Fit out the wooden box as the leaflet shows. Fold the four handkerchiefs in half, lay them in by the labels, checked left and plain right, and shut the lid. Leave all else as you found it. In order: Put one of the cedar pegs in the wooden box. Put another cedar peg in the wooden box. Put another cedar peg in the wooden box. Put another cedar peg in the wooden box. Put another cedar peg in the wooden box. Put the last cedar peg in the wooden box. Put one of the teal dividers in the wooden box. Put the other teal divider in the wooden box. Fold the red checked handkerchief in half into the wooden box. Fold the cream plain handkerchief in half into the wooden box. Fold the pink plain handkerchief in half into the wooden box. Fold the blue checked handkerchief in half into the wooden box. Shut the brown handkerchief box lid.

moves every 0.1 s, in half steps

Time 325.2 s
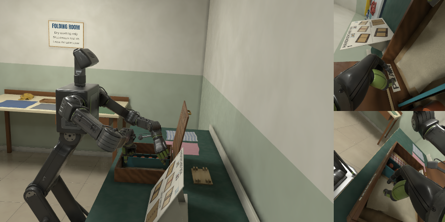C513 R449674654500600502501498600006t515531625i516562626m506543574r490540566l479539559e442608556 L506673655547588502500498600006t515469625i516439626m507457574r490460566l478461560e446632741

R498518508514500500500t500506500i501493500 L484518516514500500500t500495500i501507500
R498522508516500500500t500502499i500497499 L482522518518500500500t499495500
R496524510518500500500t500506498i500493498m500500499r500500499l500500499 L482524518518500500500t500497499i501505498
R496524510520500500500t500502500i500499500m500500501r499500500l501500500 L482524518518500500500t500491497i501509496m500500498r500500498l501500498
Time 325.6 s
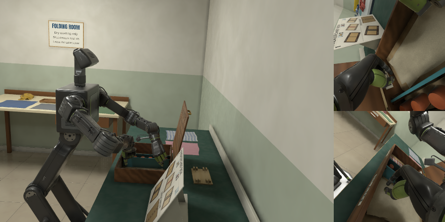C513 R449679656500599515500485599000t515537623i516555625m506543573r490540566l478539559e439613555 L503678659547587513500485599000t515463624i517446625m507457574r490460566l478461559e446632742

R498524510518500500500t500505499i501495499m500501500r500500499 L482524518518500500500t500499500i500499500m499500500r500500501l501500500
R498524508516500498500t501509497i502490496m500500497r500500497l500500498 L482524518516500500500r500500501
R498528508512500498500t500499501i500502501m500501500r500500501l500500501 L486526516512500500500r500500501l500500501
R498530508508500500500m500500501 L492528512508500500500
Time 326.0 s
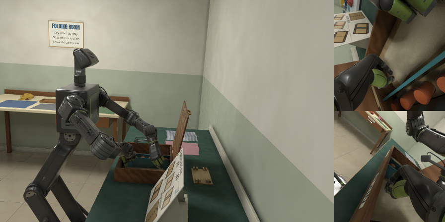C513 R449685658500597525500475597000t515539624i517554625m506544573r490540565l479539559e436617554 L500684663547586522500475597000t515463624i517444625m506457574r490460566l479461559e445633741

R498524508i499504501r500500502l500500501 L496526508i499500500
R498516504t500499500 L498518504
R498508502
L498500500
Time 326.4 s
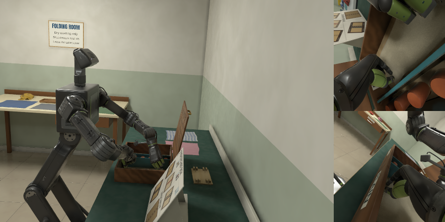C513 R449688659500596526500474596000t515537624i516556625m506544574r490540566l478539559e436619555 L500687664547585523501474597000t515463624i516444625m506457574r490460566l479461560e444635741

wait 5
R498500502
hold
hold
L500498502
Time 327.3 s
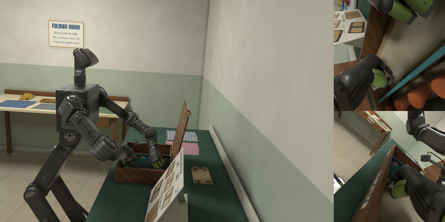C513 R449689659500597526500474597000t515537624i516556625m506544574r490540566l478539559e436619556 L500687664547585523501474597000t515463624i516444625m506457574r490460566l479461560e444635741

R498500502
hold
hold
hold
R496500502 L498502500
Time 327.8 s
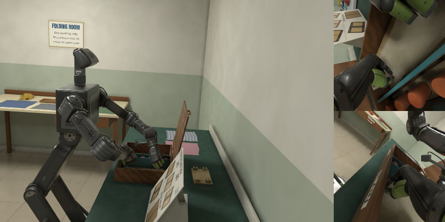C513 R449689659500597526500474597000t515537624i516556625m506544574r490540566l478539559e436619556 L501687664547585523500474597000t515463624i516444625m506457574r490460566l479461560e444635741

R496502502 L498506500
R498502502
R498502502
R498502502
L498500502
hold
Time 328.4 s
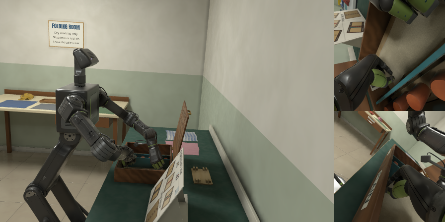C513 R449689659500596526500474596000t515538624i516556625m506544574r490540566l478539559e436619556 L500689664547585523501474597000t515463624i516444625m506457574r490460566l479461560e444635741

hold
hold
Rt500498501 Li500499500
Rt499498501
Rt499497501
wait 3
R498502500t500496501
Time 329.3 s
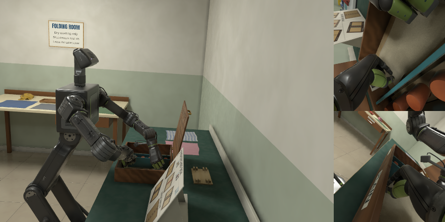C513 R449689659500596526500474596000t515539624i516556625m506544574r490540566l478539559e437619556 L500689664547585523500474597000t515463624i516444625m506457574r490460566l479461560e444635741

hold
Li500498501
hold
Rt500495501
Li499498501
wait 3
Li499497500
Rt500495501
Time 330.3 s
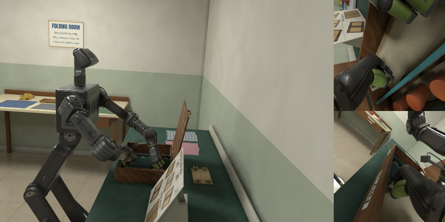C513 R449689659500596526500474596000t515538624i516556625m506544574r490540566l478539559e437619556 L500688664547585523500474597000t515463624i516444626m506457574r490460566l479461560e444635741

hold
Rt500495502
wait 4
Rt501494501
hold
hold
Li499497500
hold
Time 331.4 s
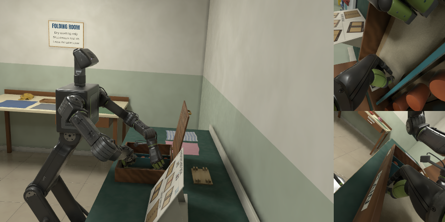C513 R449689660500596526500474596000t515537625i516556625m506544574r490540566l478539559e437619556 L500689664547585523501474597000t515463624i516443625m506457574r490460566l479461560e444635741

hold
Rt501495501
Li499498501
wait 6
R498502500t502495501 L500500500
R498502502 L502500498
R500502504 L504500496i500498501
